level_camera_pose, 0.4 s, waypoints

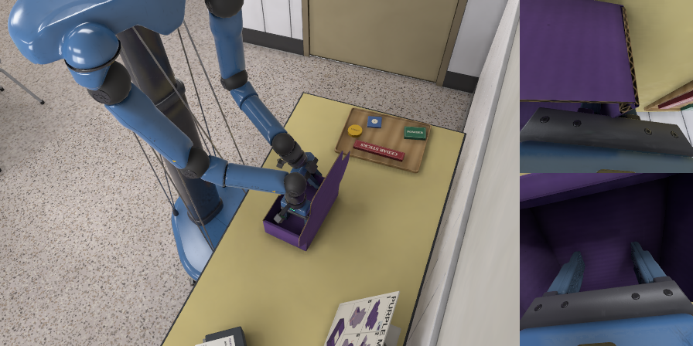R -20 1414 801, 0 100 0, -86 0 50, 72. L 65 1396 940, 53 83 -19, 50 -12 86, 19. Base. Camera 2189, -9 81 58, 99 11 0
R495854450500600500414500550072 L516849485553583481550488586019 B500500500

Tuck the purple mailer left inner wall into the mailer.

R495858450500600500414500551072 L517855485554582482550486586016
